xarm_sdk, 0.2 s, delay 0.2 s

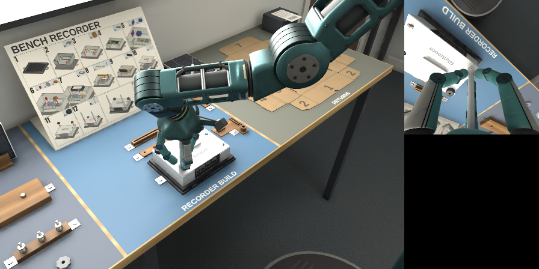R 397 274 890, 0 1 -100, -17 98 1, 17, tips 0 -17 152, 14 8 152, -14 8 153. Base. Camera -83 643 1486, 56 -51 -65, -67 -74 1
arm.set_servo_cartesian([396.6, 274.4, 890.5, 179.6, 0.0, -170.1])
arm.set_gripper_position(96)
arm.move_thumb(0.0, -16.9, 152.5)
arm.move_index(14.2, 8.2, 152.0)
arm.move_middle(-14.3, 8.3, 152.6)
base.move(0.0, 0.0, 0.0)

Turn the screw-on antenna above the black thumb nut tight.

arm.set_servo_cartesian([395.9, 273.5, 890.4, 179.8, 0.0, -117.4])
arm.move_thumb(0.0, -16.9, 152.4)
arm.move_index(14.1, 8.0, 152.0)
arm.move_middle(-13.5, 8.1, 152.6)
base.move(0.1, 0.0, 0.0)
